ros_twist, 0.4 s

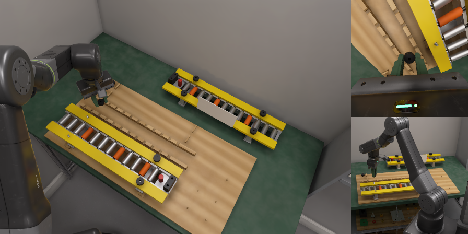R 588 -206 102, 0 0 -100, -29 96 0, 25. Base. Camera -32 -258 905, 51 -21 -84, -28 -96 6

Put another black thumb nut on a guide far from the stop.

twist: {linear: {x: -0.039, y: 0.090, z: 0.026}, angular: {x: 0.01, y: -0.01, z: 0.66}}
gripper: {position: 0.000}
cmd_vel: {linear: {x: 0.000, y: 0.000}, angular: {z: 0.000}}
